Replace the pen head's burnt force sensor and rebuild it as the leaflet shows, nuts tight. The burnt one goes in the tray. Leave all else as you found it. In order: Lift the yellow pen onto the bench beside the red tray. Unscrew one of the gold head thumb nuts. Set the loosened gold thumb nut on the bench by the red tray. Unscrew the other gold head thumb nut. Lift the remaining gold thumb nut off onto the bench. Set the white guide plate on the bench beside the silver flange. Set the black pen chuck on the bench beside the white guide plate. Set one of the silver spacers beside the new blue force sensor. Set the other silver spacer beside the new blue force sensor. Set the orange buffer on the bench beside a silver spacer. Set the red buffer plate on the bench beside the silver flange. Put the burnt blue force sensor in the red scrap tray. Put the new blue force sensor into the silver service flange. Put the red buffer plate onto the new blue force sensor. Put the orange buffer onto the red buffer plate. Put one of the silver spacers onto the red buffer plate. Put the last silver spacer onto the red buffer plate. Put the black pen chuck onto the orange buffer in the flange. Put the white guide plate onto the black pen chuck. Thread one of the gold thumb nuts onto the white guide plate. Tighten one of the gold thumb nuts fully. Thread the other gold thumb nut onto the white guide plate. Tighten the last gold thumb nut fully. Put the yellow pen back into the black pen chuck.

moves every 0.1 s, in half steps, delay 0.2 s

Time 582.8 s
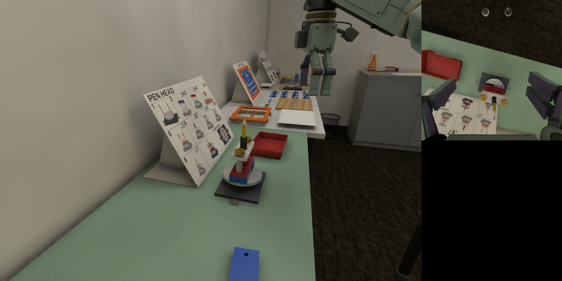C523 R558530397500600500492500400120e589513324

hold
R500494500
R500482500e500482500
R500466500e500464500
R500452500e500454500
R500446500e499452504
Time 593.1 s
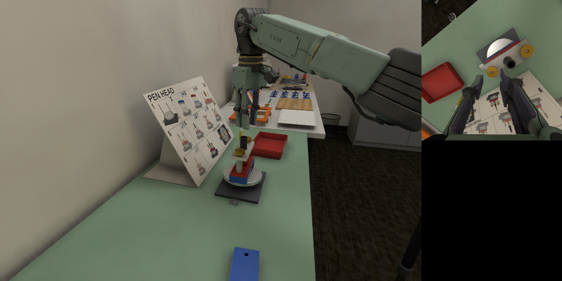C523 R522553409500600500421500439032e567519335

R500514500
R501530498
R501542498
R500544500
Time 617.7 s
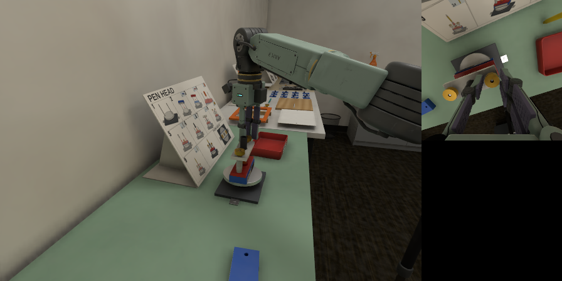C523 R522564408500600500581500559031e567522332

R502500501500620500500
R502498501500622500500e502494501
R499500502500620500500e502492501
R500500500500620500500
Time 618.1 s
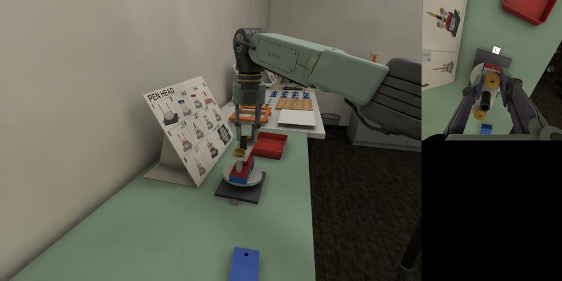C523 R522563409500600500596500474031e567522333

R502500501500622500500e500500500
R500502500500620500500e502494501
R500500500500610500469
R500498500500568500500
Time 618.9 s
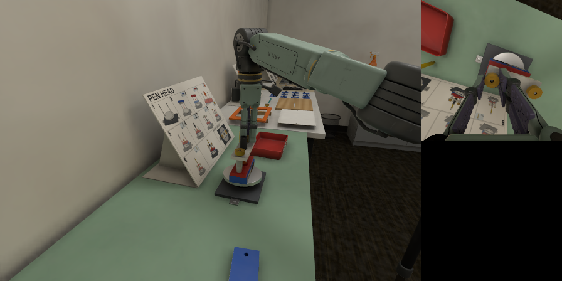C523 R522563409500600500498500400026e567523333

R502500501500492500500
R500500500500450500500
R500500500500406500500
R500500500500384500500
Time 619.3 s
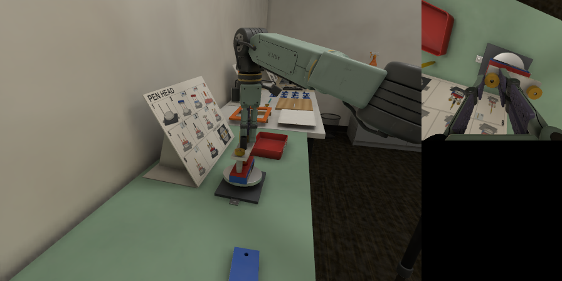C523 R522563409500600500505500400025e567522333

R500500500500380500500
R500500500500380500500
R500500500500382500500
R500500500500380500500e509476502
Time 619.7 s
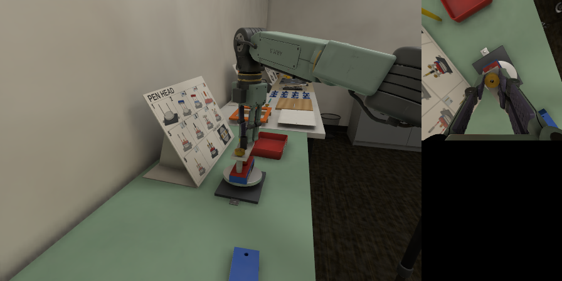C523 R522563409500600500571500430025e569518332

R500500500500378500500e504490501
R500500500500380500500
R500500500500382500500e500502500
R500500500500380500500e498504499
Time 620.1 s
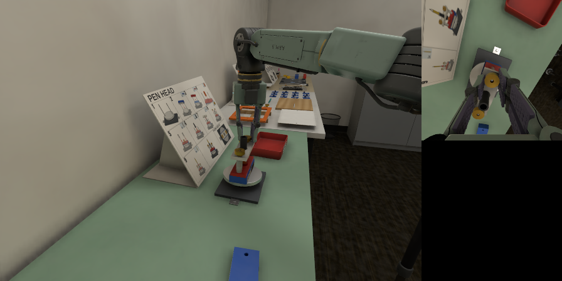C523 R522563408500600500597500523025e571512333

R500500500500378500500e497510498
R500500500500380500500
R500500500500378500500e500504497
R501500498500382500500e500502497
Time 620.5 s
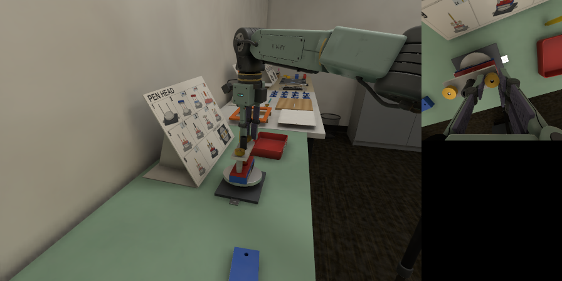C523 R522563408500600500543500590025e571512333

R501500498500380500500e500504497
R502500501500380500500e501500498
R502500501500378500500e498504499
R502500501500378500500e500500500
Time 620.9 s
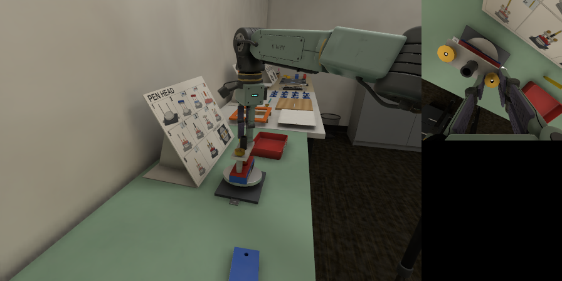C523 R522563408500600500457500590025e571513333

R502500501500380500500
R500498500500380500500e507486500
R500496500500388500500e501498498
R500494500500428500500
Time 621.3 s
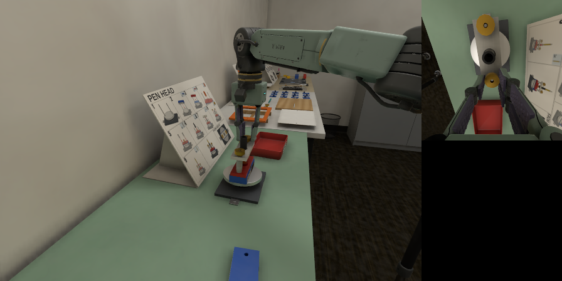C523 R522563409500600500403500523025e571511333

R500498500
R500500500500496500500
hold
R500498500
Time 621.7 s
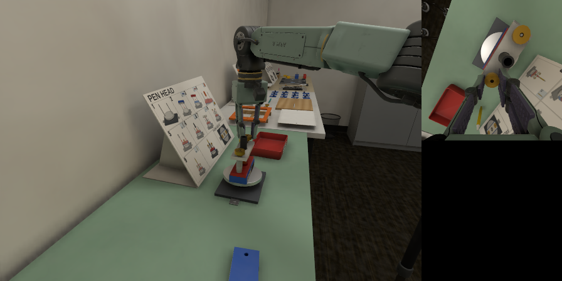C523 R522563409500600500402500480025e571511333

R500484500
R502466501
R502438501500504500500
R500414503499514502500e507474518
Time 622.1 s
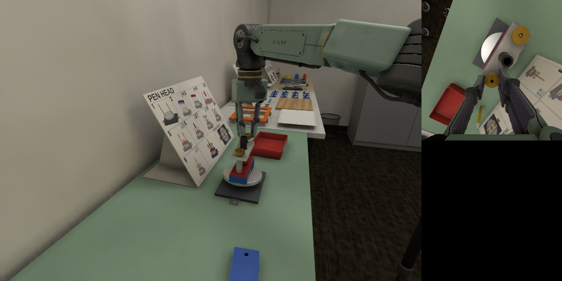C523 R523559409500600500402500480025e572509334

R502404507500534500500
R504414511500556500500
R506444515500580500500
R509480522498598499500
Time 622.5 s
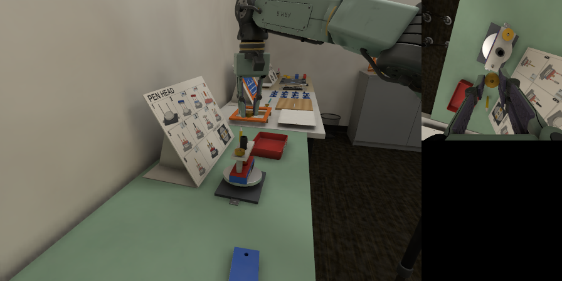C523 R523540410500600500400500504025e573504338

R508514523497606500500
R507536520500608500500
R507550520500604500500e473554500
R507558520500604500500e476552499
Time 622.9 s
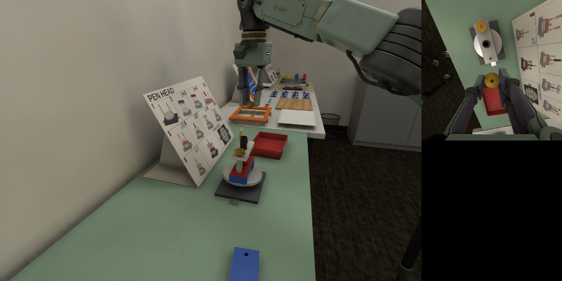C523 R525541414500600500431500572025e568510341

R509566522500606500500e487532498
R507568520500606500500e490532497
R507568520500606500500e494520498
R509568522501606498500e491528498
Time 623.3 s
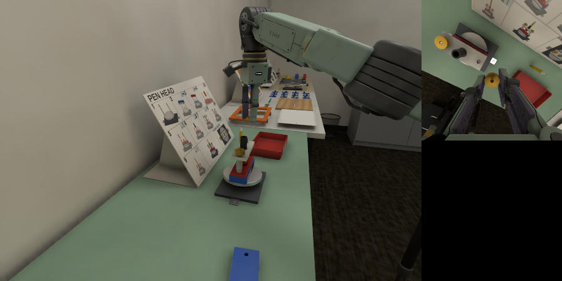C523 R526553418500600499492501600025e565517341

R508566519500604500500e487540500
R507568520500606500500
R509570522500608500500
R507568520500604500500
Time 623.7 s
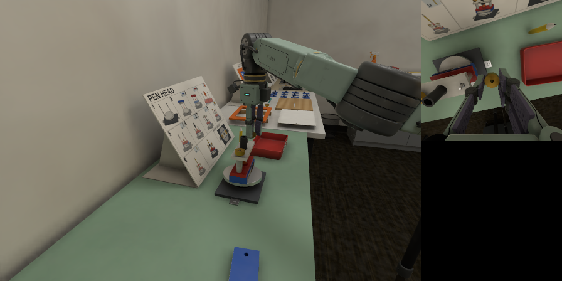C523 R528570423500600499573501568025e561526341

R507570520500606500500
R507570520501604498500
R508562516500584500500
R506554512502562501500
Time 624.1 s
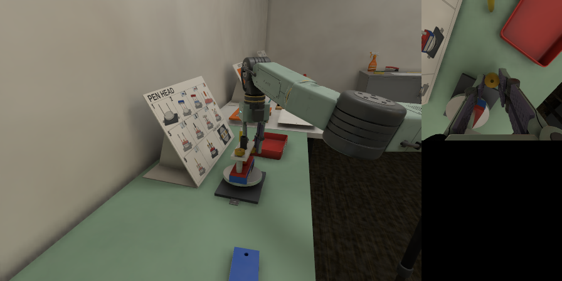C523 R530585428500600500600500498025e559537343

R502536507500534500500
R500522503500514500500
R500510500500504500500
hold
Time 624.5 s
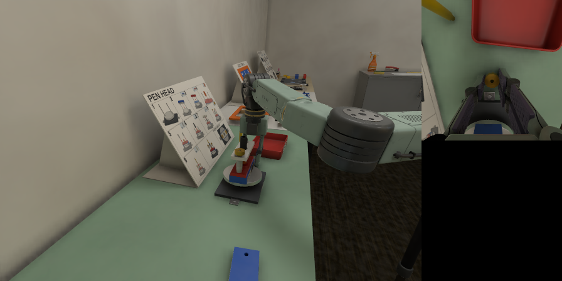C523 R531593429500600500595500468025e558541344

hold
R500502500500500500517
hold
hold
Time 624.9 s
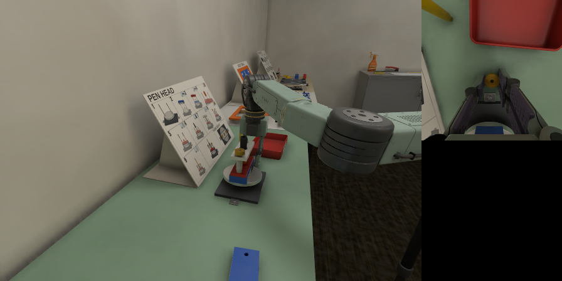C523 R531594430500600500594500467026e558542344

hold
hold
hold
R500498500
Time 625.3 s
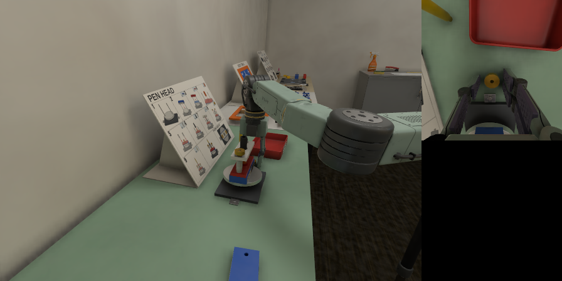C523 R531594430500600500594500467042e558542344

R500486500
R501468498500500500496
R500442497500504500500
R498418493500510500500e506446502
R495404486500518500500e511430498
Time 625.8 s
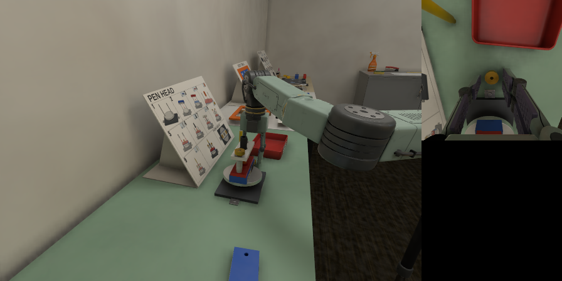C523 R531587429499600500594501466038e558538344

R493402480500526500500e515430496
R488406469498540499500e523428489
R484412458498556499500e522446484
R479420445500574500500e518474476
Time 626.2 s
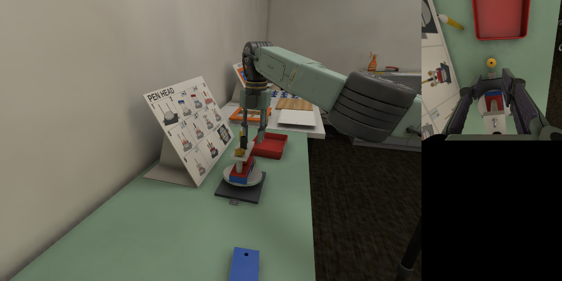C523 R529566425499600500585500447038e562523343

R474436434501590498500e524472468
R474458428498598499500e523482465
R473472425497602500500e525488463
R470490426500604500500e523496462
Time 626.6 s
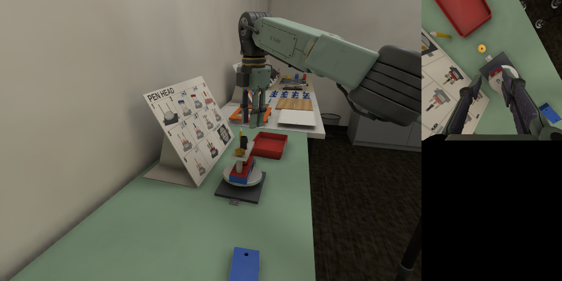C523 R525553413500600501547501412038e566518338

R472500424500602500500e519506462
R472508427500598500500e520502463
R474512434497590500500e518506469
R483510450497570500500e512512477
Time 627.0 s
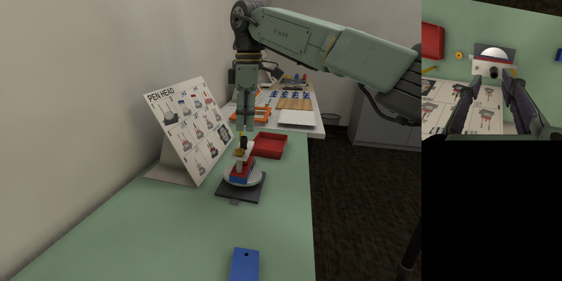C523 R518551395500600501464501407038e572518327

R488508469500546500500
R494504485500522500500
hold
hold
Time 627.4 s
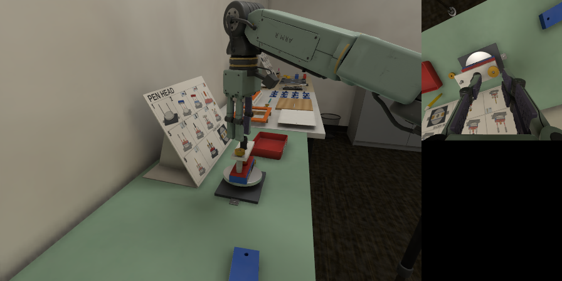C523 R515553387500600501433501426038e573520324

hold
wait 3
R500502500
hold
hold
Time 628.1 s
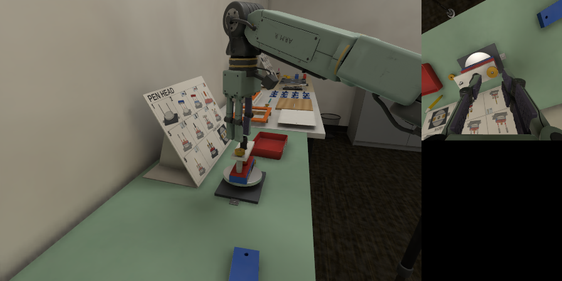C523 R515553387500600500433500426038e573520324

hold
R500514500
R499530502
R500540500
R500542500
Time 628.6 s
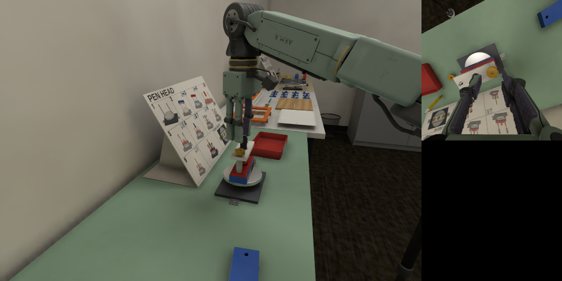C523 R515555387500600500433500426038e573522323

R500538500
R500528500500502500462
R500514500
hold
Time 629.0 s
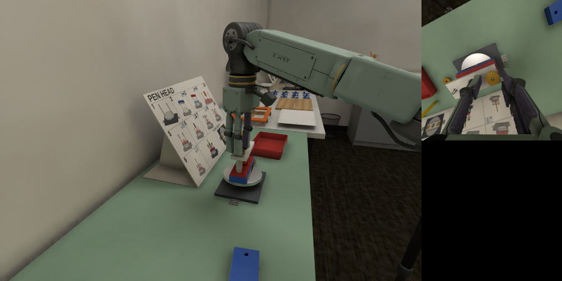C523 R515563388500600500433500426038e573525322

hold
R502498501500500500500
hold
hold
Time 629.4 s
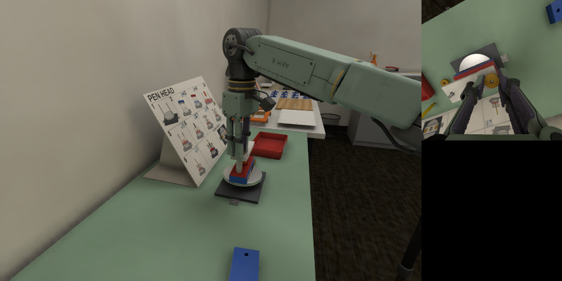C523 R515565387500600500432500426025e573526322

hold
R502498501500492500500
R502498501500450500500
R502498501500404500500
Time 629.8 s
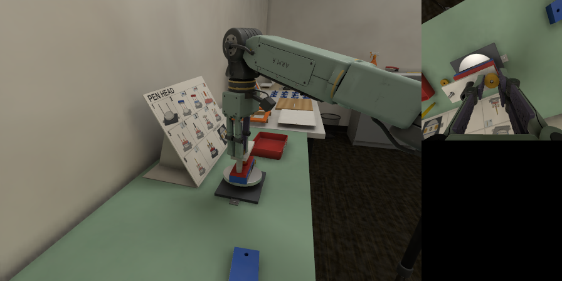C523 R515565387500600500432500426025e573526322

R500498503500382500500
R500498503500378500500
R500498503500380500500
R500498503500378500500
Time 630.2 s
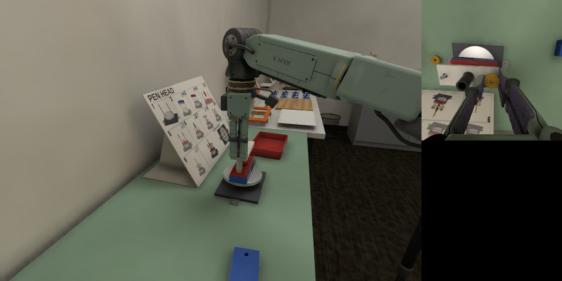C523 R515565387500600500495500400025e574522322

R500498503500378500500
R499498502500378500500
R499498502500380500500
R499498502500382500500e508480503
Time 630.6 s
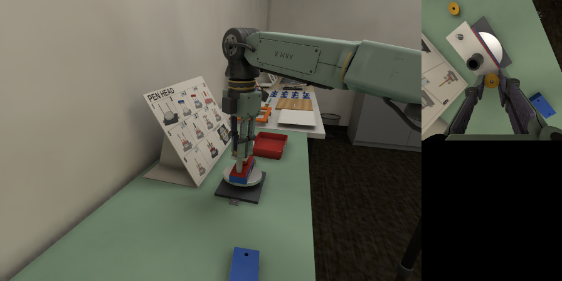C523 R515565387500600500575500434025e576516322

R499498502500380500500e504492501
R499498502499378502500e502494501
R499498502499378502500e500500500
R500498500500380500500
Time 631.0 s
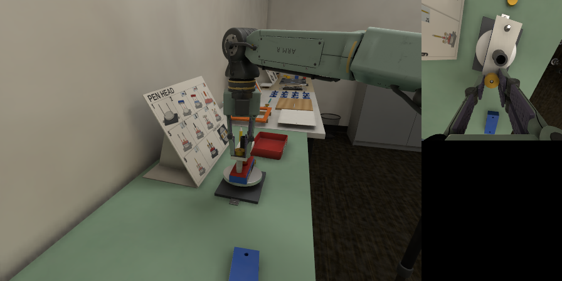C523 R515565387500600500599500517025e577513323

R500498500502378501500e500504497
R500498500500380500500
R500498500500382500500e498504499
R500498500499380502500e501502498
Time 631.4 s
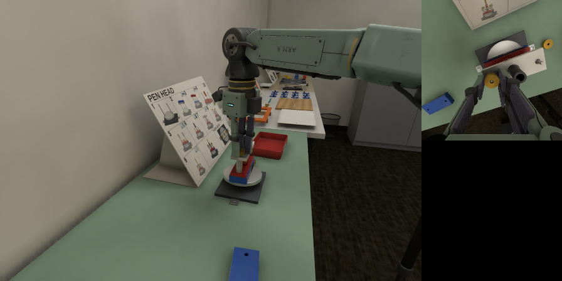C523 R515565387500600500548500588025e577513323

R500498500499382502500e501500498
R501498498499378502500e501500498
R501498498500380500500
R501498498500378500500e500500500
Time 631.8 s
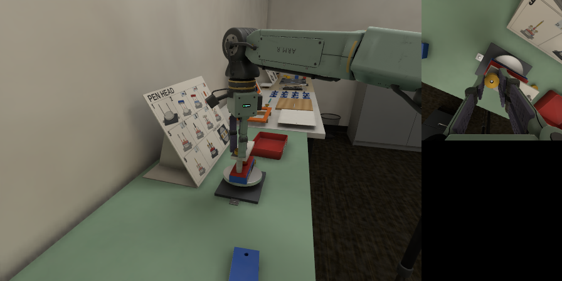C523 R515565387500600500462500593025e577514322

R502498501500378500500
R502498501500382500500e498506499
R502498501500380500500e498506499
R502498501500388500500
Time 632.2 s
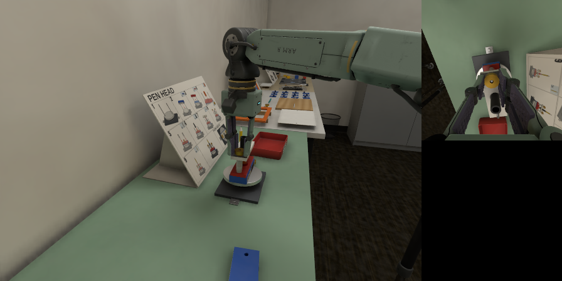C523 R515565387500600500404500527025e577513322

R502498501500430500500
R502498501500476500500
hold
R503498500500500500500
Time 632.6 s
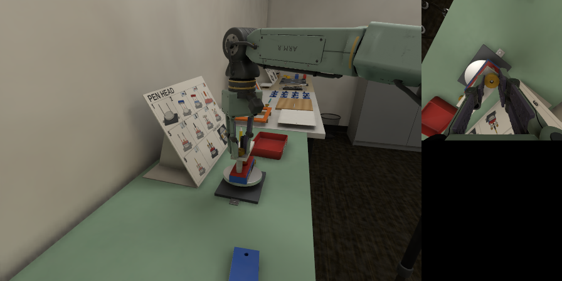C523 R515564387500600500407500464025e578511323

R502498501500500500510
R502498501500500500506
hold
hold
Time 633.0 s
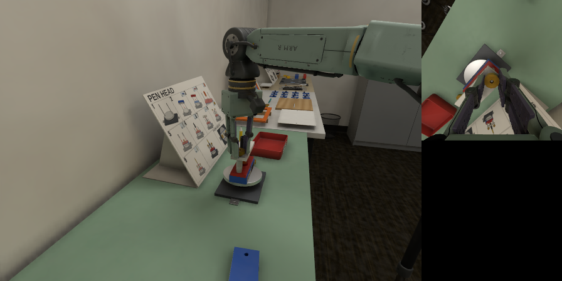C523 R515565387500600500407500463026e578511323

R500502500500510500500
R501502498500550500500
R501500498500594500500
R500500500500616500500
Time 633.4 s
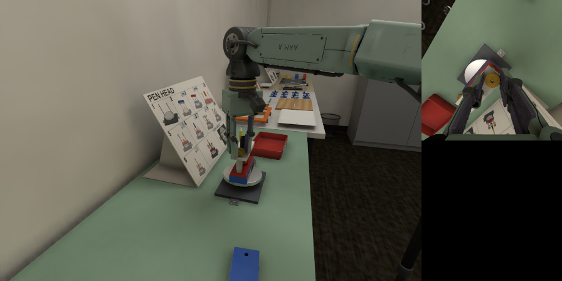C523 R515564388500600500405500470031e578512323

R498500499500622500500
R498500499500620500500
R498500499499620502500e490530497
R500500500499618502500
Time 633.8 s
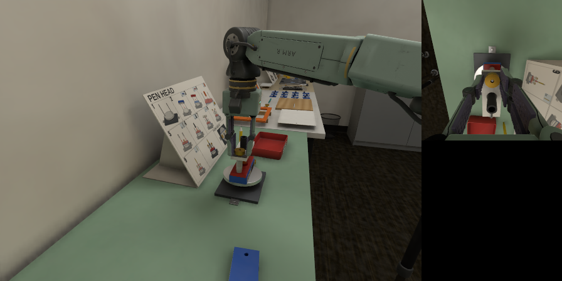C523 R515564387500600500415500552031e576518322

R500500500498618499500
R500500500498618499500e498500503
R499502502500618500500
R500500500500622500500
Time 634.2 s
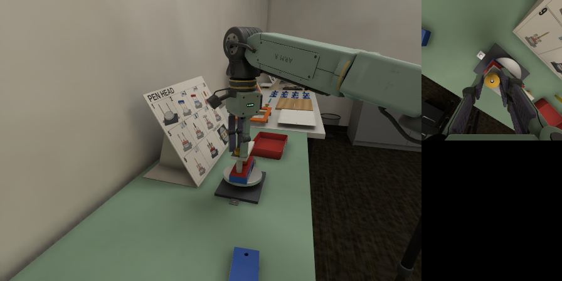C523 R515564387500600500487500599031e574522322

R498500499500622500500e503494500
R499500502500618500500
R499498502500618500500
R499502502500618500500e502494501
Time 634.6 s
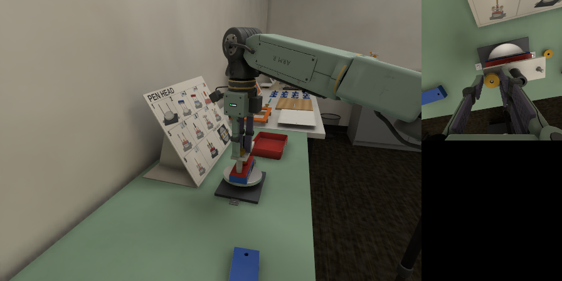C523 R515564387500600500570500571031e574523322

R500502500500622500500
R502498501500620500500
R500500500500620500500e503492500
R500500500500620500500
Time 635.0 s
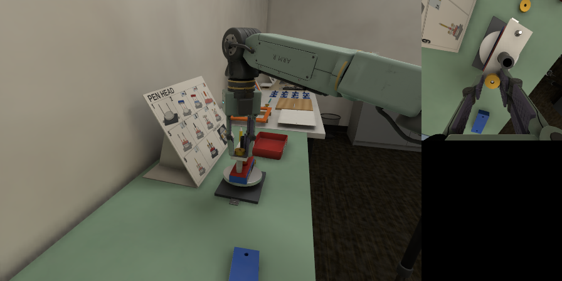C523 R515564387500600500600500502031e574523322

R502498501500618500500
R500502503500622500500e500500500
R499502502500614500469e504486501
R501498498500572500500
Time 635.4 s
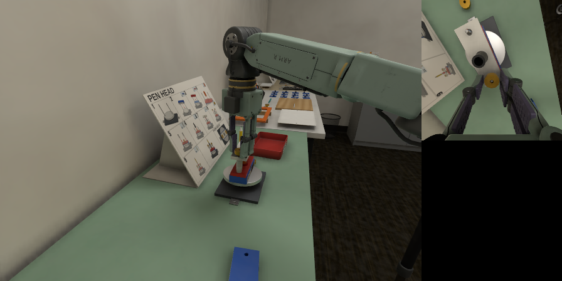C523 R515564387500600500564500423031e573524322

hold
R499500502500504500500
hold
hold
